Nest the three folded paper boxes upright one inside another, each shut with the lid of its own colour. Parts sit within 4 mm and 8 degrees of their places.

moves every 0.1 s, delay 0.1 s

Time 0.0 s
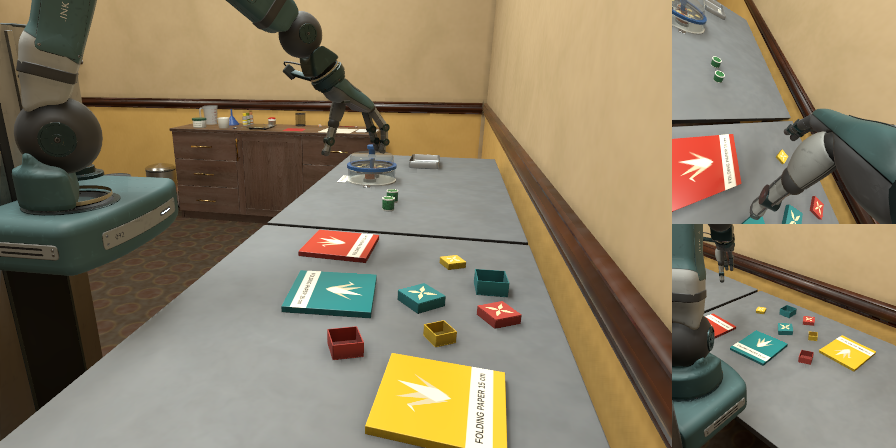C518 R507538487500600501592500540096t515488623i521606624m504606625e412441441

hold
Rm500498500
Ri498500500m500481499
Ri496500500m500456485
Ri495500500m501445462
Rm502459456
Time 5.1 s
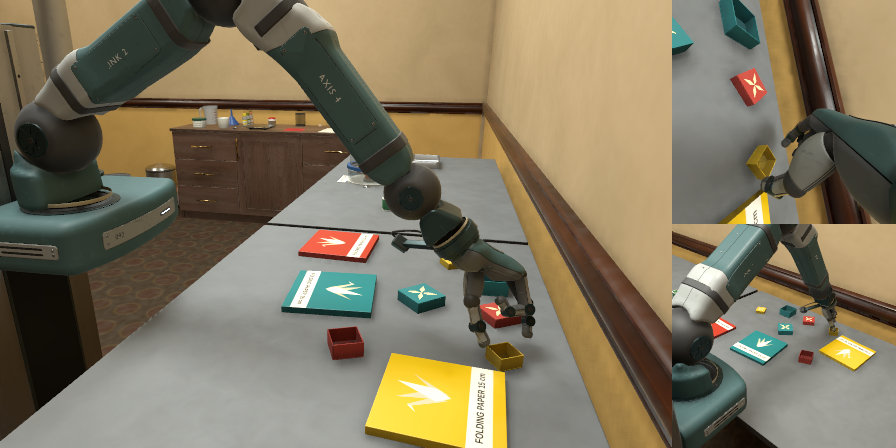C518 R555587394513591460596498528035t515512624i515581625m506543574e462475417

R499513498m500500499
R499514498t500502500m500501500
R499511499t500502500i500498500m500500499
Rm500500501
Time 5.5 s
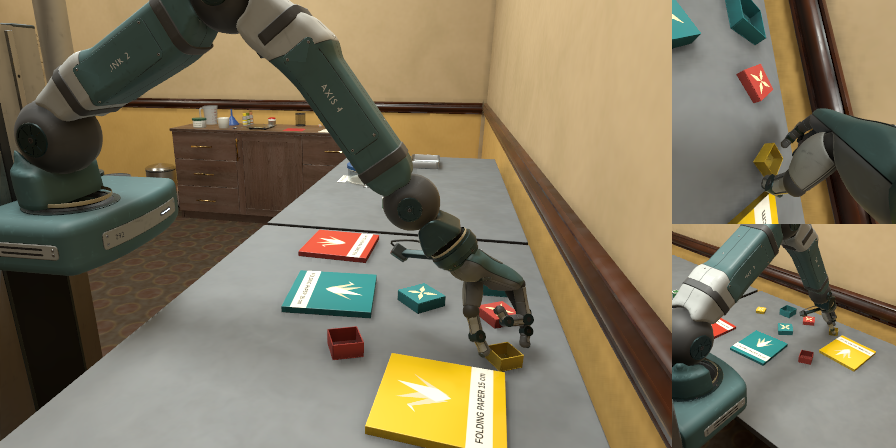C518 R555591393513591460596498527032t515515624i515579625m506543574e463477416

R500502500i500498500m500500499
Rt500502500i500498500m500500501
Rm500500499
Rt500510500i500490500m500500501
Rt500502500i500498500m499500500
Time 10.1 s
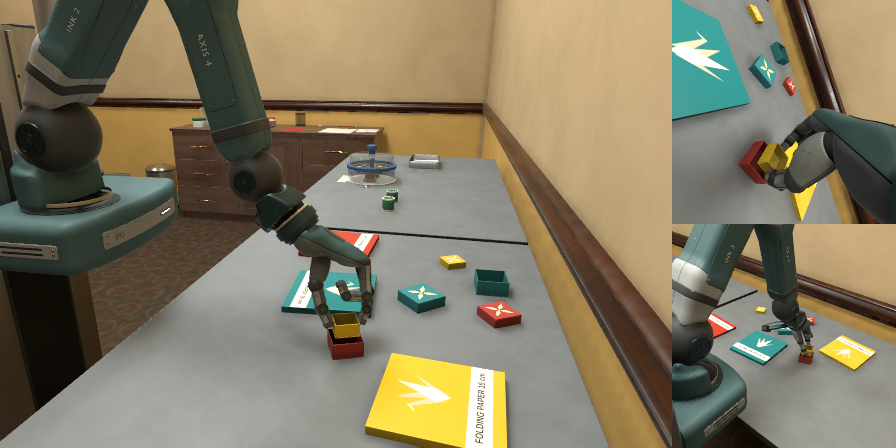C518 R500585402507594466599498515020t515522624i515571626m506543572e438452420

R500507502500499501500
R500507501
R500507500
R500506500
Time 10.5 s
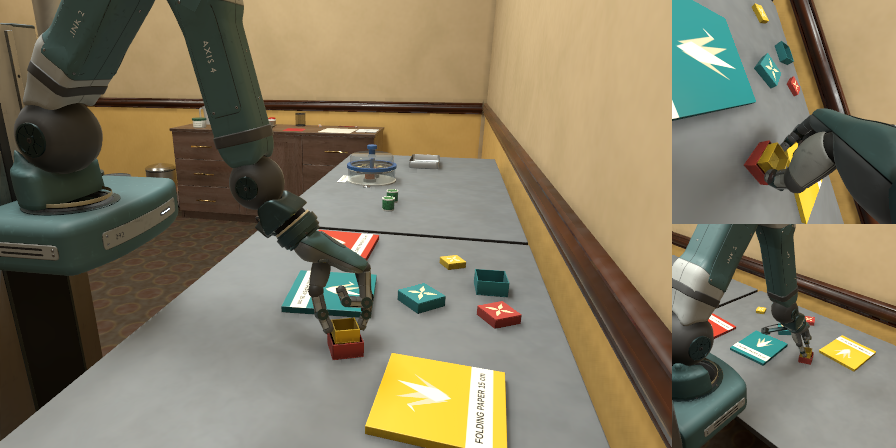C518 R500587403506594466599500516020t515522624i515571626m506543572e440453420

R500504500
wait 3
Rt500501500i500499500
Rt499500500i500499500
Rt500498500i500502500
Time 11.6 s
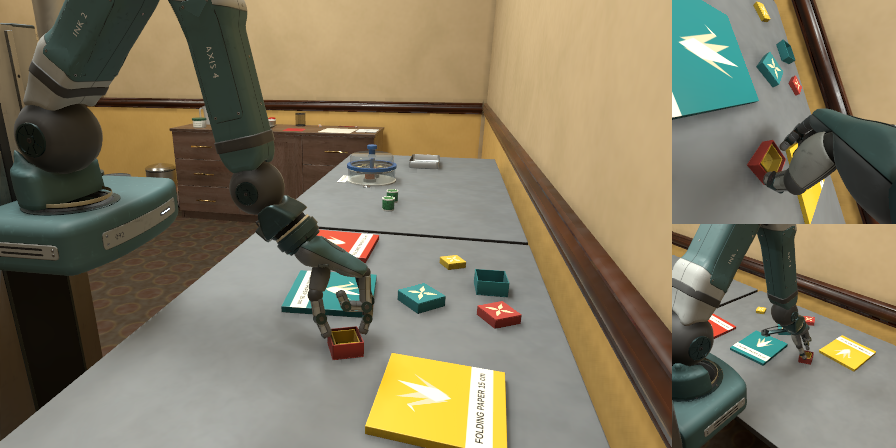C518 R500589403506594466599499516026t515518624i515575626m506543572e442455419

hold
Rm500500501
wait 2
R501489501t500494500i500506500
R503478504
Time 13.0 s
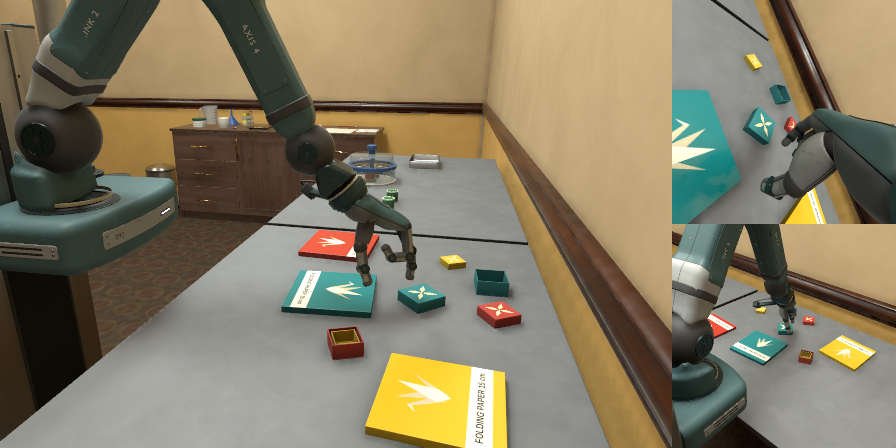C518 R520579428508597479597497524037t515511624i515583626m506543574e441453430

R531499544506499501500
R532500544506499501500
R532500544506499501500
R531500544506499501500
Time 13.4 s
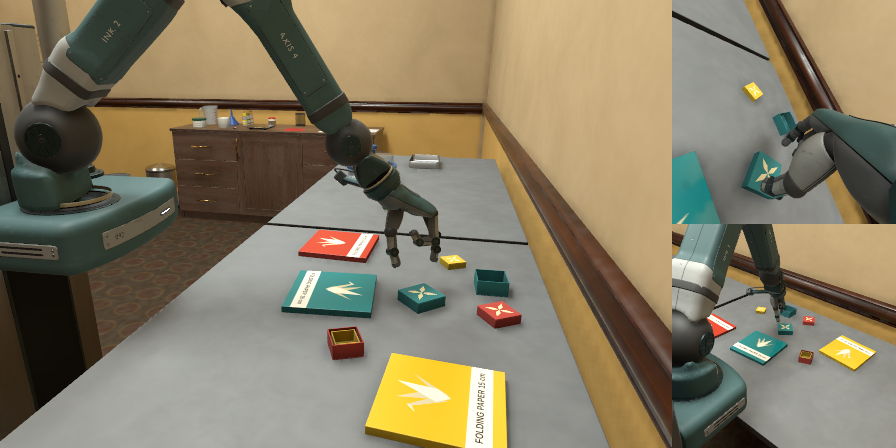C518 R534579446506599487597497526037t515511624i515583626m506543574e448458436

R531500544506500501500
R531500543506500501500
R531501543505501501500
R530503542505501501500
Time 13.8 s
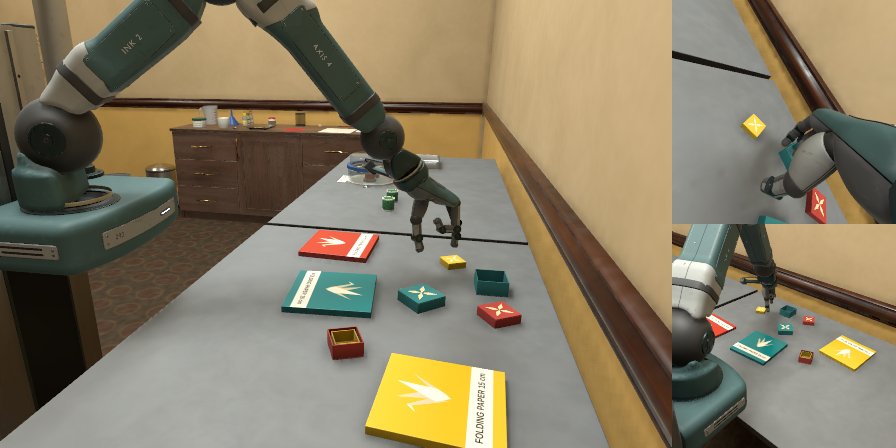C518 R548579464504600495597498526037t515511624i515583626m506543574e455465443

R525510536504501501500
R519516528504501501500
R512518516
R506517508
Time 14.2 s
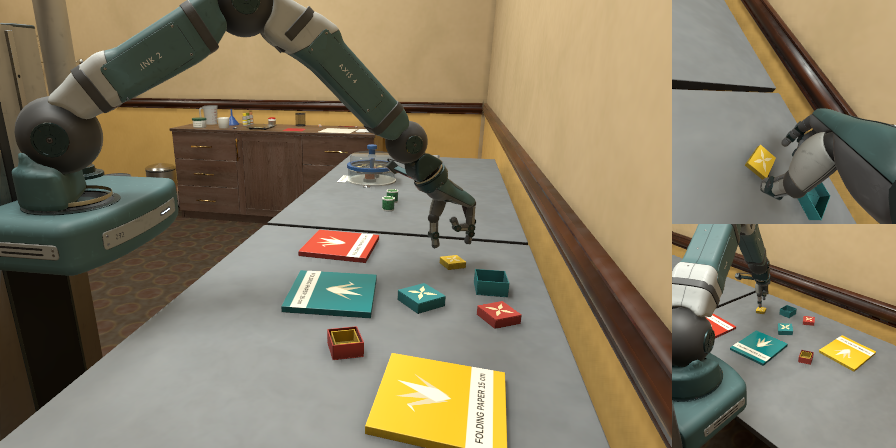C518 R558584478501600501597499524037t515511624i515583626m506543574e462476449

R502511503
R500505501
R500502500
hold
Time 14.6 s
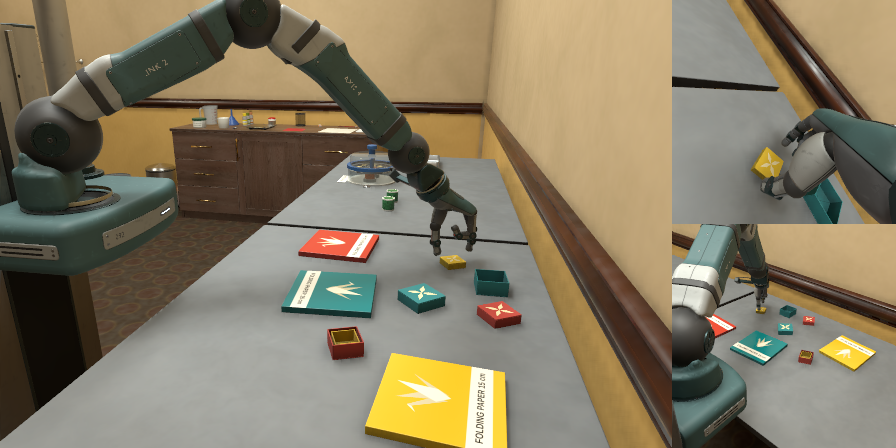C518 R559588479502600501597498524037t515511624i515583626m506543574e464480451

hold
hold
R499506500t500502500
R499512500t500504500i500499500m500500499
R500513500t500503500i500496500m500500501
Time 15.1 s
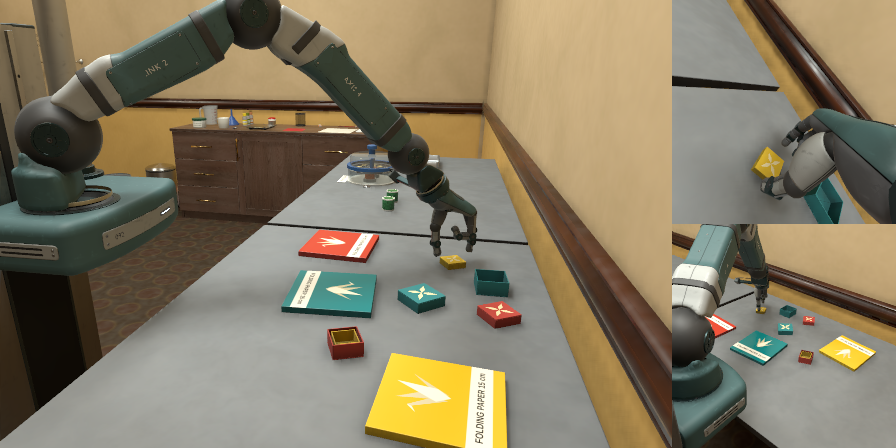C518 R559589479502600501597498524037t515512624i515583626m506543574e465481451

R500510499i500498500m500500499
R500506499t500502500
Rt500501500i500498500m500501500
Rm500500499
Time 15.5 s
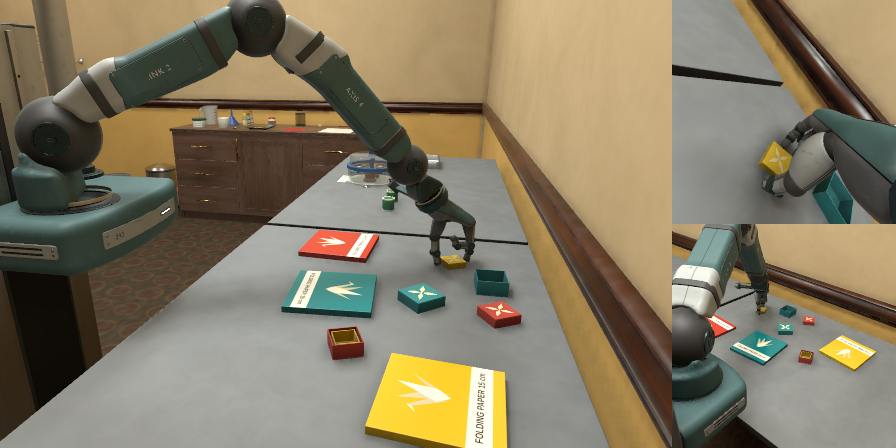C518 R559594479502600501597498524032t515515624i515581626m506543573e466483451

Rt500501500m500500501
Rt500502500i500498500m500500499
Rt500504500i500494500m500500501
Rt500504500
Rt500504500i500494500
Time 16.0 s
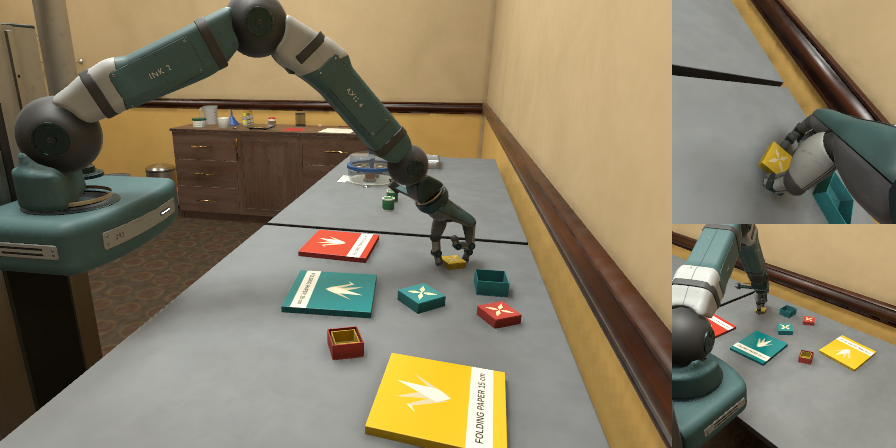C518 R559593479502600501597498524027t515518624i515575626m506544573e466483451

Rt500504500i500495500
Rt500504500
Rt500501500i500497499
Rm500500499
Rm500500498
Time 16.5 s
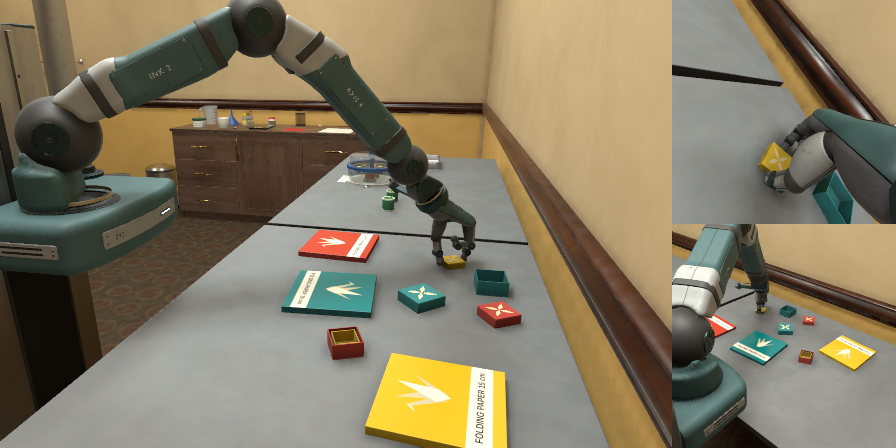C518 R559593479502600501597498524023t515520625i515572626m506543574e466483451

hold
hold
R500500500499498500500
R500500501496495499500
R499501501494491498500
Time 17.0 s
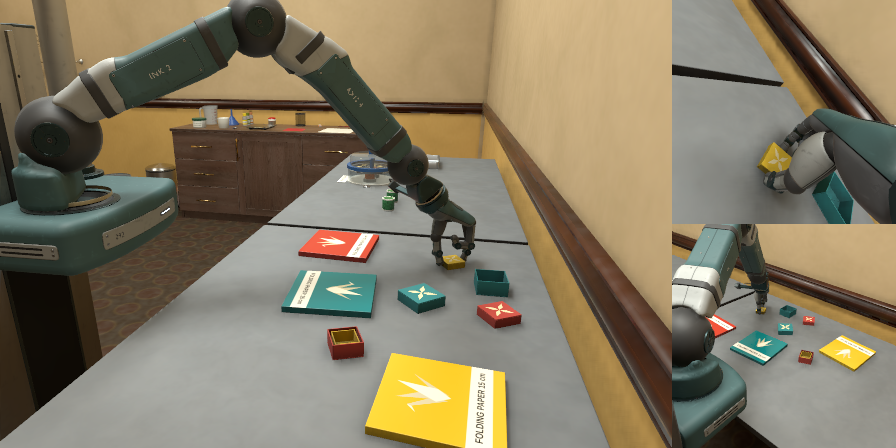C518 R559593479502600501597498525023t515519625i515571625m506543572e466484451

R499501501492488497500
R499501502491487496500
R499500502491486496500
R498500502490486495500
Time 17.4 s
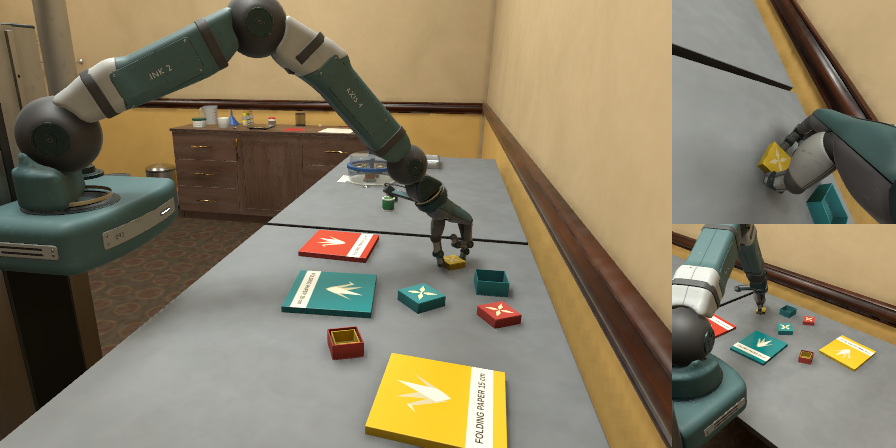C518 R559594479507599490592498540023t515519625i515571625m506543572e466484452

R498500502491486494500
R498501501491486493500
R498501501491487493500
R498501501491487493500
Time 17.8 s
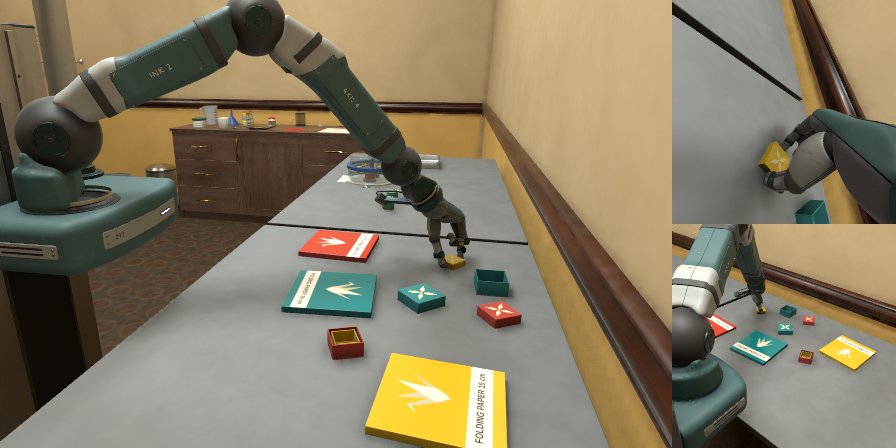C518 R558594479518596479581498558023t515519625i515571625m506543572e465483453

R498501501491488493500
R498501501493490493500
R498499500495492494500
R498489499497496496500
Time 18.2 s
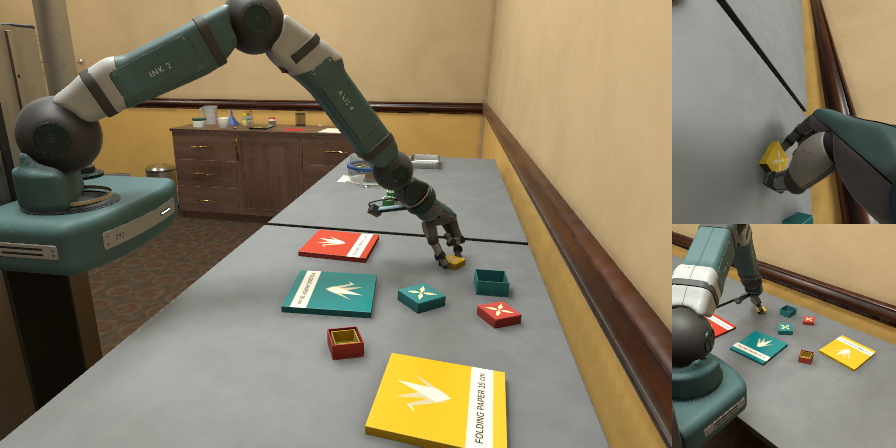C518 R558594480532590471569498572023t515519625i515571625m506543572e465482454

R498477497499499499500
R492470489500502501500
R485471479501503501500
R478481468501505501500
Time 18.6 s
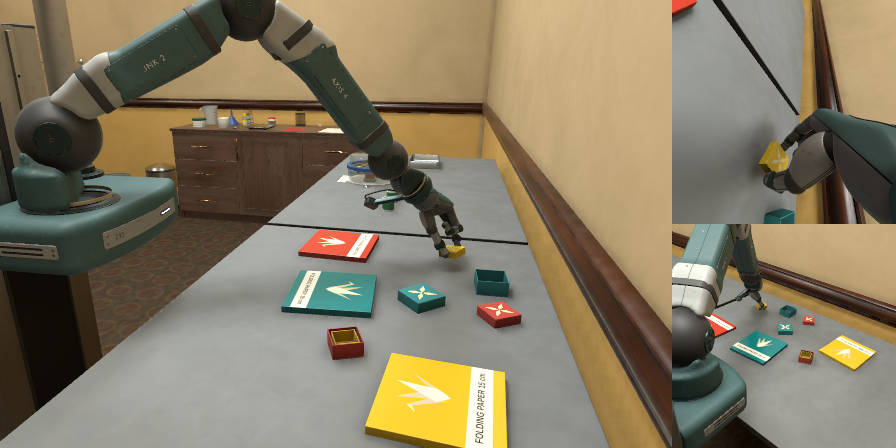C518 R556586478536588470567498574023t515519625i515571625m506543572e461476452

R472491460501507502500
R469497455501508502500
R469499454501509502500
R469500454502510502500
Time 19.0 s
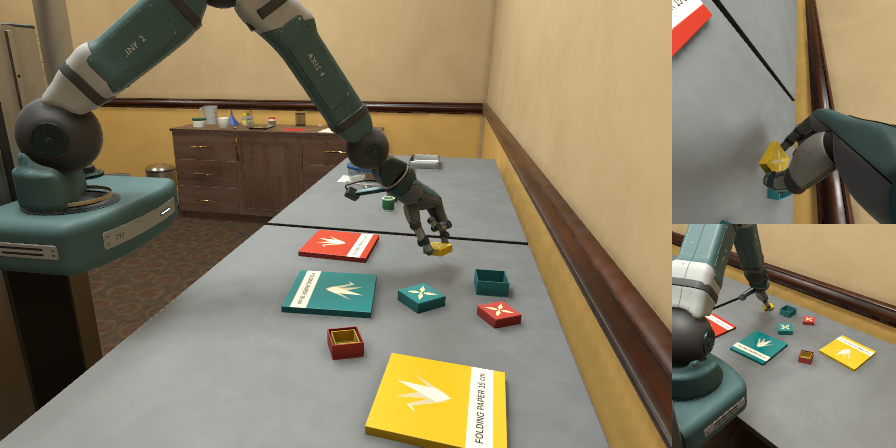C518 R545580463531589468574498567023t515519625i515571625m506543572e454465445

R469500454502510502500
R469500453501510502500
R469500453501510502500
R469500453501511502500
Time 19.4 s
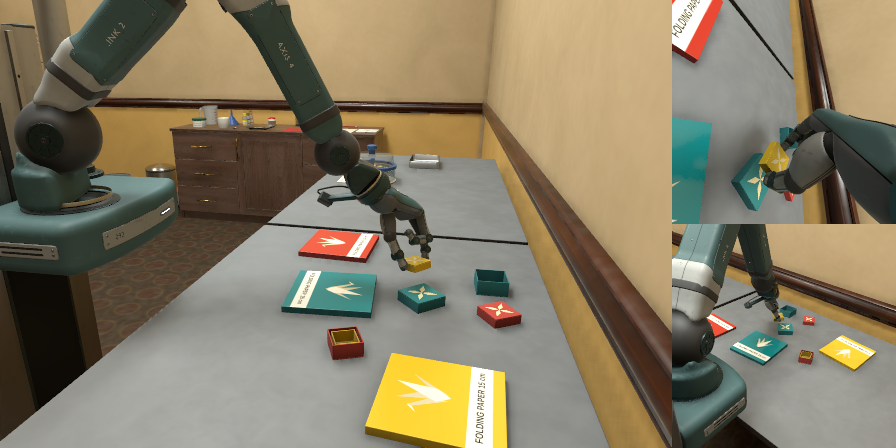C518 R531580444525591466583498556023t515519625i515571625m506543572e448458438

R469500453501512502500
R469500452501512501500
R469500452501513501500
R469500453501513501500
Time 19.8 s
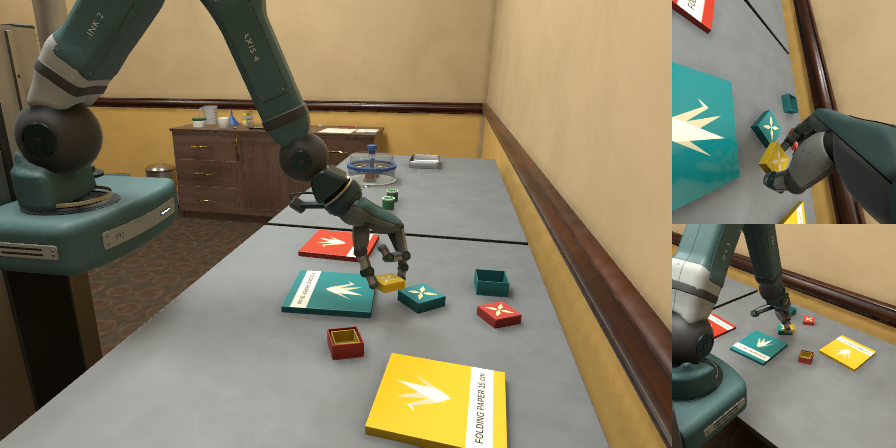C518 R516581425517592465591499541023t515519625i515571625m506543572e441453430

R471501456501513502500
R476504463501511502500
R481507470501509501500
R488510480500506500500
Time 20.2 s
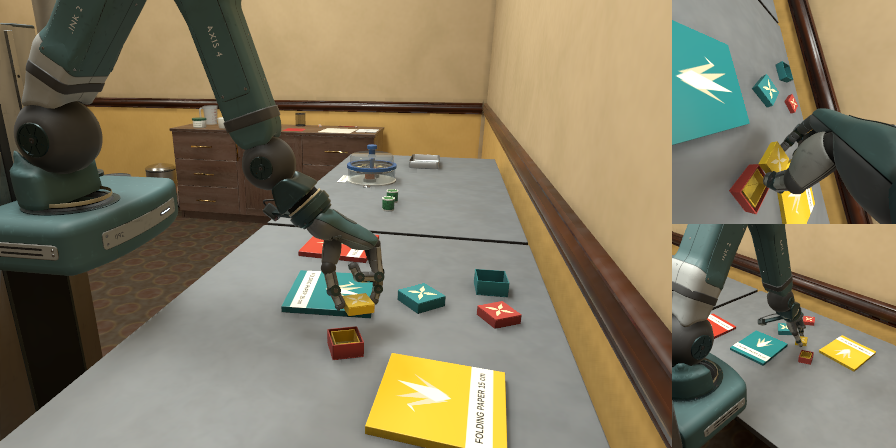C518 R504581408509593465597499524023t515519625i515571625m506543572e437451424

R494512488500503500500
R497509494
R499505496
R499501498500500500500
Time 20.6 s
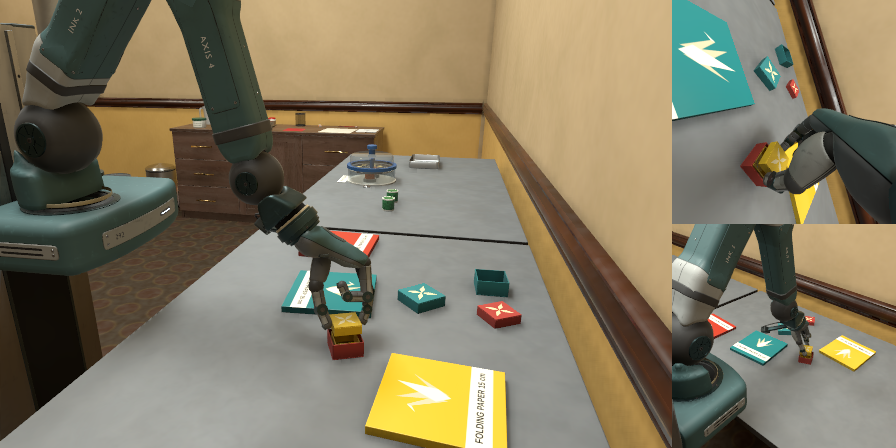C518 R500586403507593465598499518023t515519625i515571625m506543572e439453420

hold
R500500500
R500500500500500500500
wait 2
R500503500501501500500
R501506500
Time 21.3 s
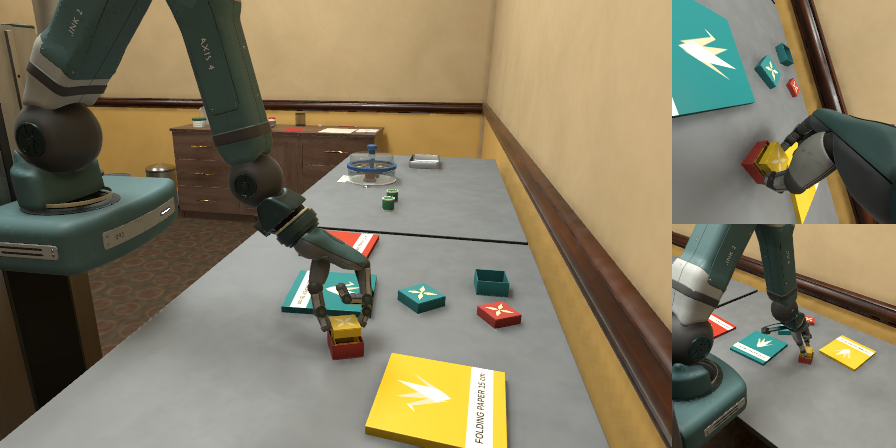C518 R500586402507593465598499518023t515519625i515571625m506543572e439453420

R501507500501501500500
R501506500
R500504500
hold
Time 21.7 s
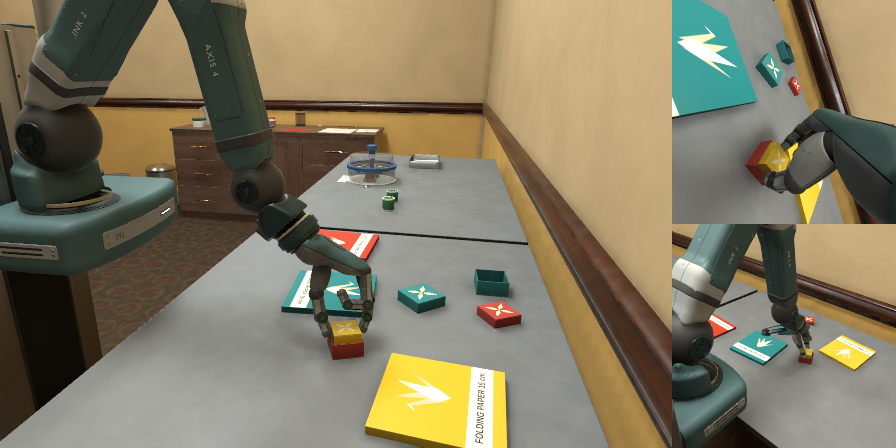C518 R500588403507594466599499517023t515519625i515571625m506543572e442455419

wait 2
Rt500501500i500499500
Rt500501500i500499500
Rt500498500i500502500
Rt500495500i500504500
Rt500489500i500512500m500500501
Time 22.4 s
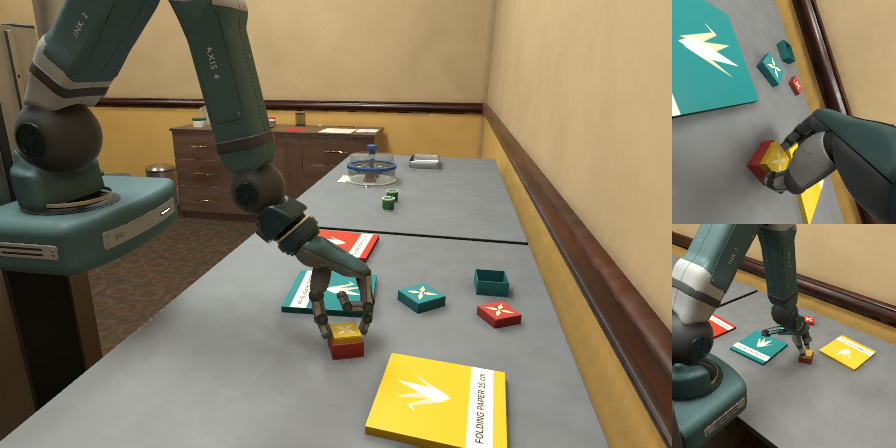C518 R500589403507594466599499517024t515518625i515572625m506543572e442455419

Rt500492500
Ri500507500m500500502
Rt500499500
hold
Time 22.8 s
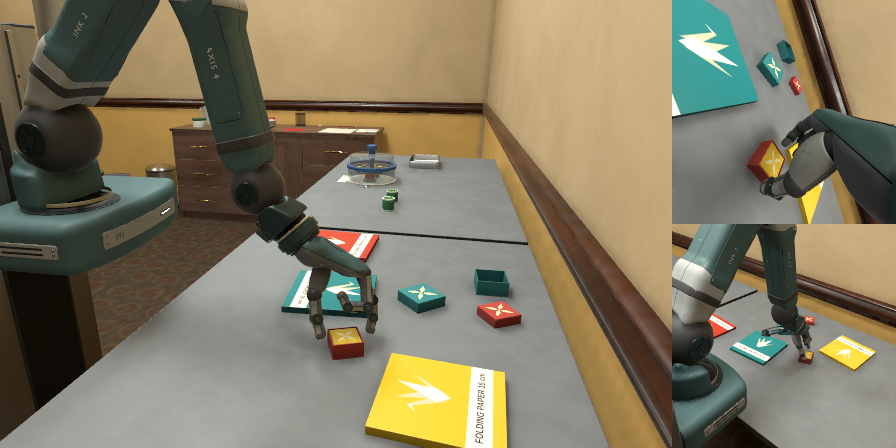C518 R500589403507594466599499517039t515509625i515583625m506543574e442455419

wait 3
R499504500500500499500i500498500
R498508500499500499500t500501500m500500499
R498506499t500509500i500490500m500500501
Rt500510500i500493500
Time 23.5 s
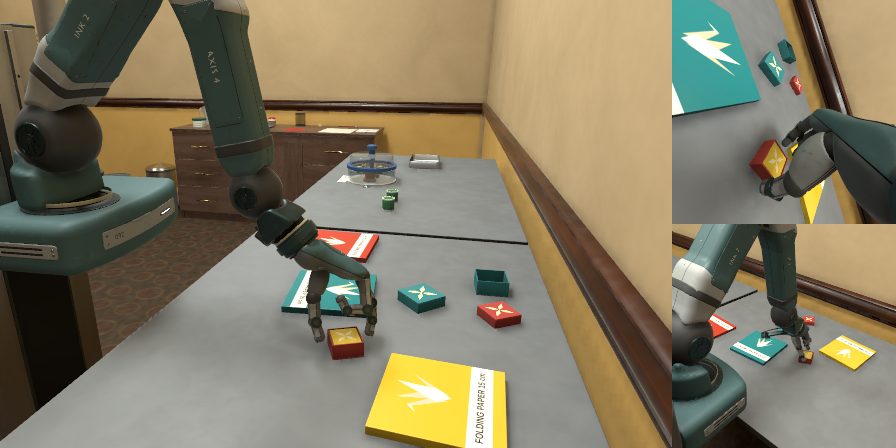C518 R500591403507594465599498517038t515509625i515582625m506543574e444456419

Rt500510500i500495500m500500501
Rt500503500i500496500
Rt500499499m500500499
Ri501497499m500500498
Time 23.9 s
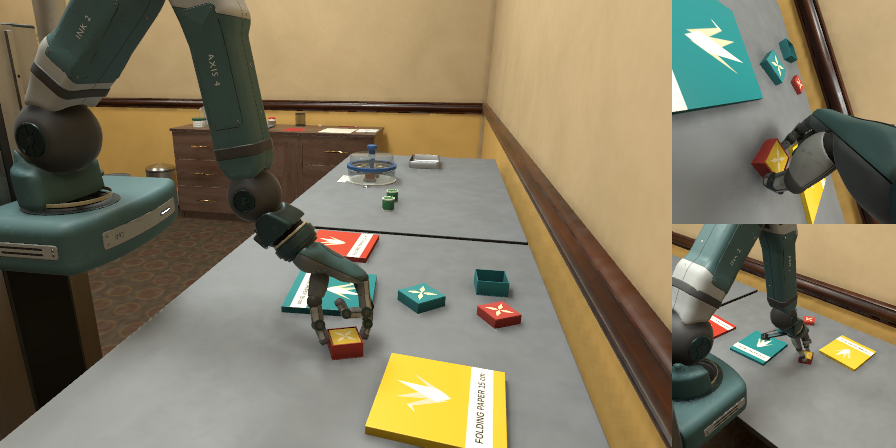C518 R499591402507593465599498517027t515518625i515576626m506543575e444456419

Rt501500499
Rt501503500i500497500m500500498
hold
hold
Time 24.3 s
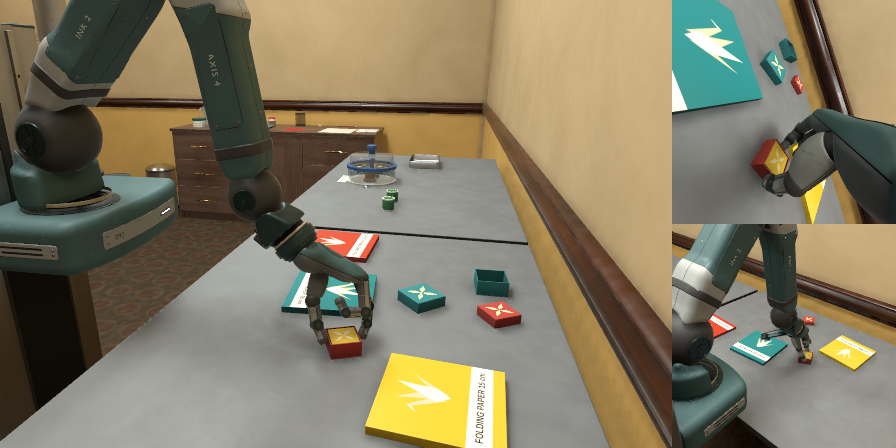C518 R499591402507593465599498517028t515516624i516574625m506543573e444456419

R500500500502502500500m500500499
R501500499504505500500
R501500498507509501500
R501500498510512501500
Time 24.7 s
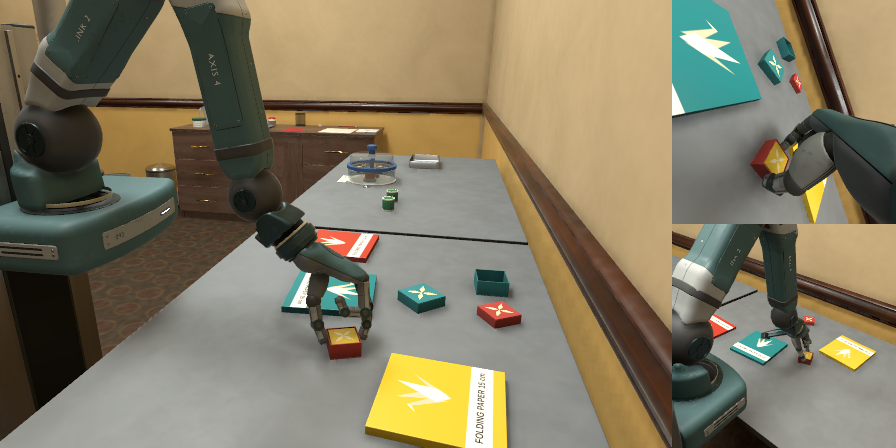C518 R500591402506594468599498513027t515516625i515574626m506543571e444456418

R500500498511513500500
R500501498511514500500
R500501498511514500500
R500500498510514499500
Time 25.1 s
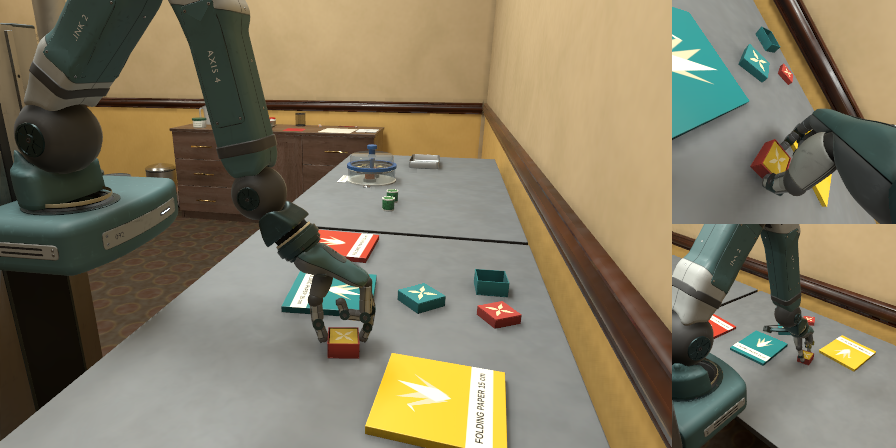C518 R500591402501598482600498494027t515516624i515574626m506543571e443456418

R500500498510514498500
R500500497510514498500
R499500497510514498500
R499500498510515497500
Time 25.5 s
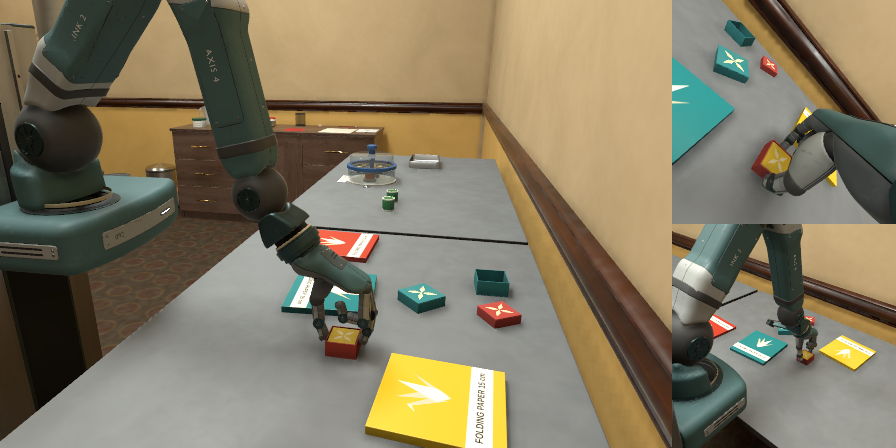C518 R500591402501600497596498473027t515516624i515574626m506543571e443456417

R499501498510515496500
R499501498509514496500
R498500498509514495500
R498500498509514494500
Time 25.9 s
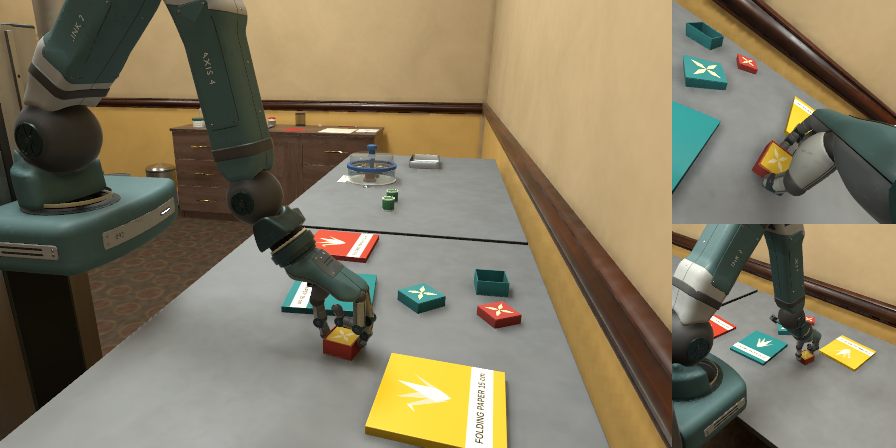C518 R500591402507599510588498453027t515516625i515574626m506543571e443456415

R498501498509514494500
R498501498509513494500
R499501498507511494500
R499499499505508495500
